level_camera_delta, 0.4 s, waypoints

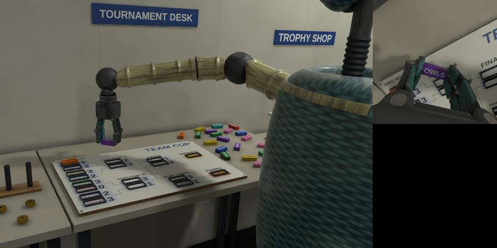R -274 474 1305, 0 100 0, 97 0 -25, 55. Base. Camera 545, 2 29 96, 100 -5 0

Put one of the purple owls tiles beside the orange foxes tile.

R430505408500438501489 B500500501
